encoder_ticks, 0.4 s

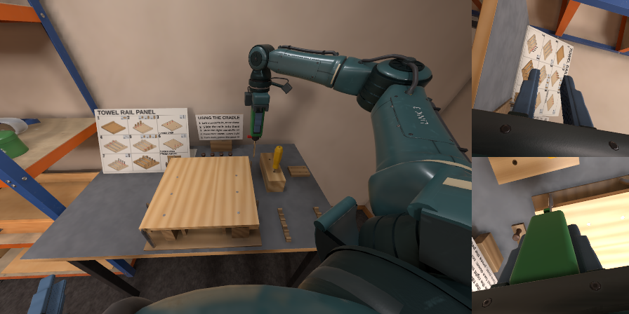R joints 117 56 -111 79 105 -95 -40, 506 -384 277, -1 1 -100, -88 48 1, 42. L joints 20 65 -82 130 -65 -74 22, 395 236 111, 100 -2 -2, 2 1 100, 26. Torso joints 361. Base. Head -32 38. Camera 103 -46 541, 67 -42 -62, -53 -85 0
3380,2685,787,2949,3241,970,1592,42,2280,2789,1116,3525,1306,1204,2299,26,361,0,0,2048,1684,2481

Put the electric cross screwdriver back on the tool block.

3315,2700,796,2770,3200,978,1397,32,2280,2789,1116,3524,1305,1204,2300,26,361,0,0,2048,1684,2481
